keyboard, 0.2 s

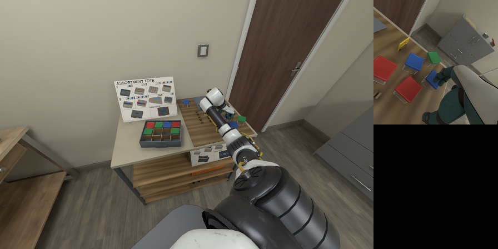R 249 545 622, 1 100 -1, 96 0 29, 67, tips 15 6 125, 24 88 126, 6 88 126, -10 40 66, -21 39 59. Base. Head -40 43. Camera 661, 0 69 72, 100 -1 0

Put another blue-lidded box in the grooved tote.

> d44 r1 w5 e6 x1
